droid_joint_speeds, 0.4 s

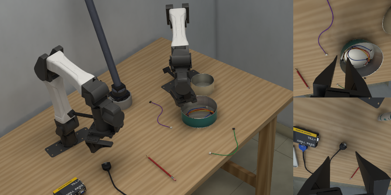R joints 11 -5 109 76 89 -24, 270 -277 125, 1 1 -100, -56 83 0, 75. L joints 38 7 105 68 90 20, 258 129 85, 0 0 -100, 31 95 0, 28. Camera 1496 -824 1336, -67 43 -61, 60 80 -10

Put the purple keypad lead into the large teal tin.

[0.00, 0.00, 0.00, 0.00, 0.00, 0.00, 0.00, 0.42, 0.03, 0.10, -0.13, 0.00, -0.28, 0.63]
